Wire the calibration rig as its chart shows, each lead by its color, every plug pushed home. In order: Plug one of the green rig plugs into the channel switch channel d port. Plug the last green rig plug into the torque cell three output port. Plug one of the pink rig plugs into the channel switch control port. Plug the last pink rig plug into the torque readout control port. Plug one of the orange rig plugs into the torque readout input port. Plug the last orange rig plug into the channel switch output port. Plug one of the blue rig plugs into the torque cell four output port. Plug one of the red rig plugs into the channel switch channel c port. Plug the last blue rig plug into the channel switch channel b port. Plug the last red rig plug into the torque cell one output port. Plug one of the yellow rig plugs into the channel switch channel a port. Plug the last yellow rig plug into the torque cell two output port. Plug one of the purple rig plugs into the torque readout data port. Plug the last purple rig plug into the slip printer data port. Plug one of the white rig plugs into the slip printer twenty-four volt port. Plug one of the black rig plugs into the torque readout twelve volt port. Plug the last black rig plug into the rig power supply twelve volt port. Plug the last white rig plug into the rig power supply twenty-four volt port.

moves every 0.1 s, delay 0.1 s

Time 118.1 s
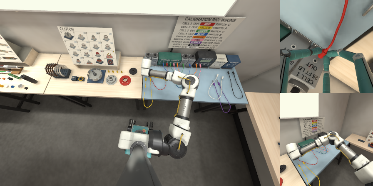C568 R516715415509584553401510501006t500482697i502504698m495503698e576630318

R499499506
R499498506
R499498506
R499498507
R499499507
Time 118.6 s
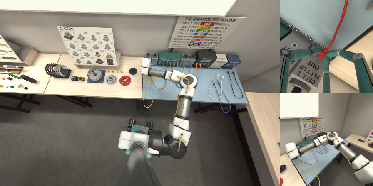C568 R516715418510584553401510502006t500482697i502504698m495503698e574630318

R499499507
R499499507
R499499508t500526490i469479481m533481481
R500499509t500529488i465477477m536478477
R500499509t500533486i462475474m540476474
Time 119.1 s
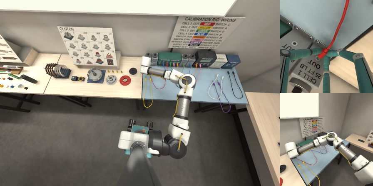C568 R516715421510584553401510502006t500482697i502504698m495503698e572631319

R500499508
R500499509
R500499511
R500498512
R500498513
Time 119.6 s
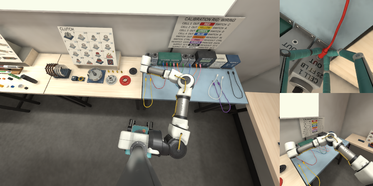C568 R516715423510584553401510502005t500483697i503504698m497503697e571632321

R499499513
hold
hold
hold
Rm538477475
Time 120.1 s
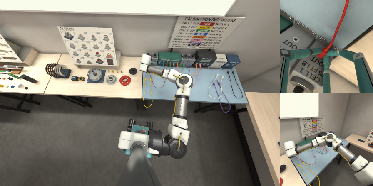C568 R516715426510584553401510503005t500482697i503503698m497503697e569633321

hold
hold
R499499499
R499499494
R499499493501499500500
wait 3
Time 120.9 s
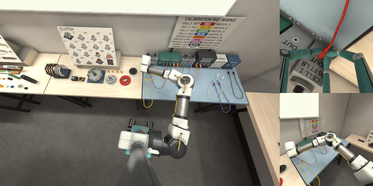C568 R516715424510584554401510502005t500482697i502504698m495503698e571632319

hold
Rt500486500i506501502m497501501
Rt500487500
Rt500487500i505501502
Rt500488501
Rt500496501
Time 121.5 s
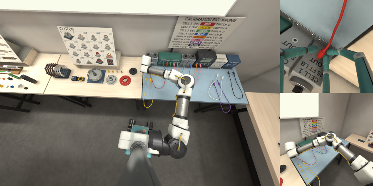C568 R516715423509584554401510502018t500470697i507504699m493504699e572632319

Rt500500501
Rt500504501
Rt500502500m500500501
hold
hold
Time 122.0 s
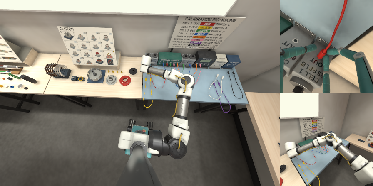C568 R517715423509584553401510502021t500468698i507504700m492505700e572632319

R498491494
R498483487e504487497
R499476476
R501474465500500501500t500499501
R504479454500501503500t500498501
R507485446t500498501
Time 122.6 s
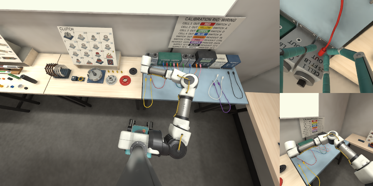C568 R517709418509584554401510502021t500467698i507504700m493504700e576627317

R509491441499501503500e539486479
R509496439499501503500
R509500440499501503500t500499500
R509505440499501503500
R509510445499501503500e531503481
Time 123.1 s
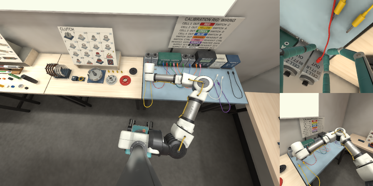C568 R520706396506584554400505503022t500465699i507504700m493504700e591622310

R507515452499501503500
R505519464499501503500
R503519477
R501513487
hold
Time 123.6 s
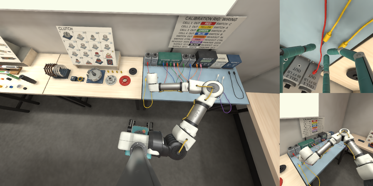C568 R522710377503585553400501505022t500464699i507504700m493504700e600622302

R499503498
R499500499500500501500
hold
R499499499
hold
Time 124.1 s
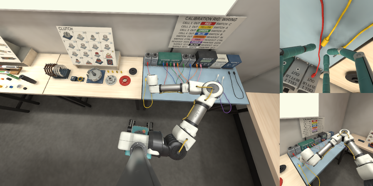C568 R523712375503585553400500505022t500464699i507504700m493504700e601624302

R498505499
R499515499
R499523500
R500525500
R499522500
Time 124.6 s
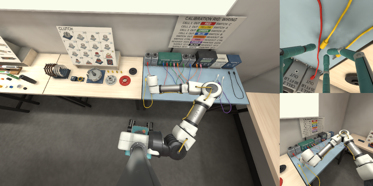C568 R523716375502585553400500505022t500464699i507504700m493504700e601626303

R499516499
R499511498
R499505499
Ri503501501
Ri507502502
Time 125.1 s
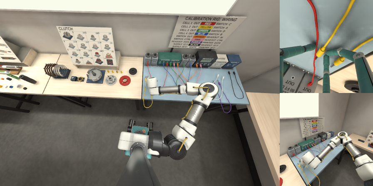C568 R523722376502585553400500505020t500465699i504503698m492504700e601631304

Ri510503503
Ri513504505
Rt500502500i503501501
Rt500508500
Rt500511500i503501501
Rt500511500
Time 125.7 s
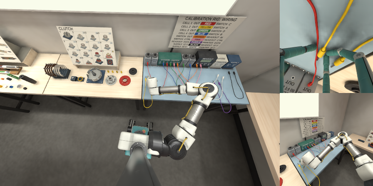C568 R523722376502585553400500505018t500469699i504504698m492504700e601631304

Rt500511500
Rt500511500
Rt500512500
Rt500502500i502499501m503498499
Rt500515494i484489493m520487491
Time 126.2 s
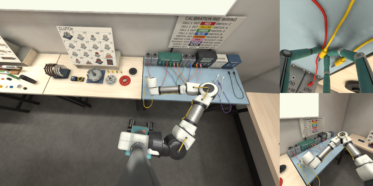C568 R523722376503584553400500505011t500481700i505505698m492506700e601631305

Rt500528488i469480483m535478480
Rt500535485i462476476m541475474
Rt500535485i462476475m541475473
Ri462476475
Rm542474472
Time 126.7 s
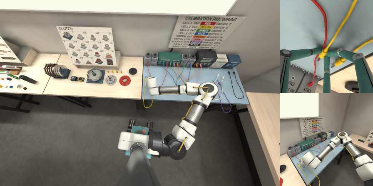C568 R523722376503585553400500505006t500483698i502504698m496504699e601631305

hold
Rt500535485i462475475
hold
R498499496
R498495491
R498491484
R498486477500500499500t500531487i465477478m539476475e504489494
R498478477500500498500t500524491i473482485m531481483
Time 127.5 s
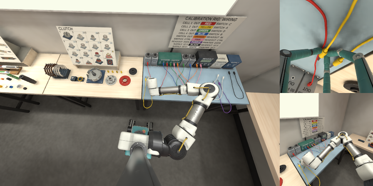C568 R523721373502585553400500505006t500483698i502504698m496504699e602631304

R498468483500499497500
R502462496m531480482
R510461512499499497500
R520467529499499497500
R529475543e507489490
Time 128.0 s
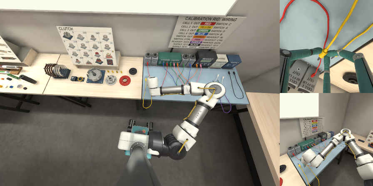C568 R524709371504585553400503503006t500483698i503504698m496504699e603623301

R535484553500499497500e507495493
R539491557e504501497
R540497559501499497500e502506501
R539503559501499497500e500511505
R537509556501498497500e497514509
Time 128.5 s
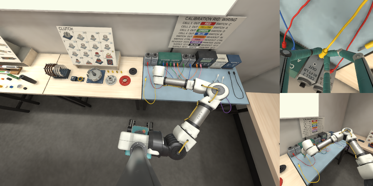C568 R539704392507585552400506502006t500483698i503504698m496504699e604620299

R532515551t500528489i469479481m535478479e493517512
R524519541501499498500t500531488i465477478m539476476e491517513
R516521529501499497500t500534485i462475474m542474472
R508518517
R503511508t500527490i470480482m534479480
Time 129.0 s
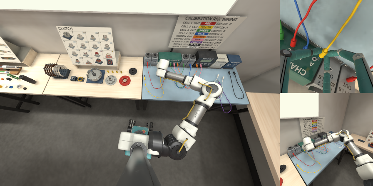C568 R550711409508585553400510500006t500483698i502504698m496504699e601625302

Rt500523492i473482485m530481483
Rt500524491m531480482
hold
hold
R498498500501502500500
R498498502503505500500
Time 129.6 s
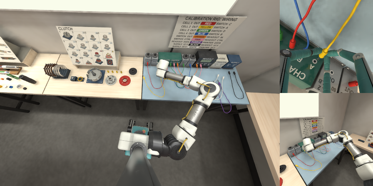C568 R550713411509584553401511500006t500483698i503505698m496504699e600627303

R498497504504507500500
R498498506504506500500
R498498506
R499498507
R499498507
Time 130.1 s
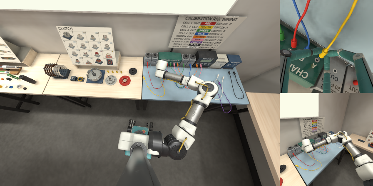C568 R550713413512582556401510507006t500483698i503505698m496504699e599628305

R499498507
R499499507
R499498507
R499498507
R499498507
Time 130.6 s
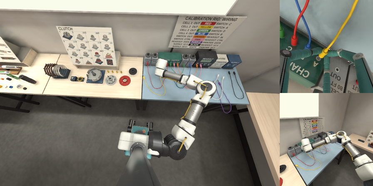C568 R550712416513582556401510508006t500483698i503505698m496504699e597629306

R499498507t500526491i471480483m533479481
R499498508t500529488i467478479m537477477
R499498509t500533487i463476476m540475474
R499499509t500534485i461475474m541474472
R499498509
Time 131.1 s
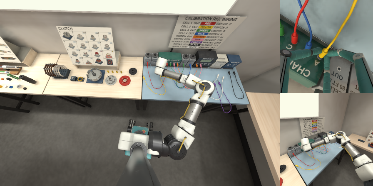C568 R551713419513582555401510508006t500483698i503504698m496504699e595630307

R499498510t500534486
R499498512t500534486m541474472
R499498513t500535485i459475473m542474471
R499498513
hold
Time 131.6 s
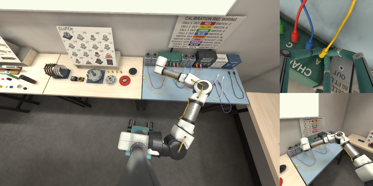C568 R551713422513582555401510508005t500483698i504504698m497504699e593630309

hold
hold
R498497499e500497500
R498497495
R498497494
hold
